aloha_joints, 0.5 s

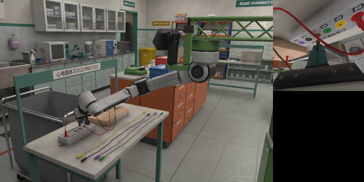R joints 18 69 -97 80 31 -88 102, 1004 111 104, 53 -36 -77, 54 84 -2, 5. Torso joints 445. Base. Camera 245 1114 625, 35 -90 -26, -93 -37 1
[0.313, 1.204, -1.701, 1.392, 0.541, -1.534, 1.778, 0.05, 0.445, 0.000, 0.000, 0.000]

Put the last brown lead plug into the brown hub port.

[0.314, 1.197, -1.705, 1.387, 0.534, -1.527, 1.779, 0.00, 0.445, 0.000, 0.000, 0.000]
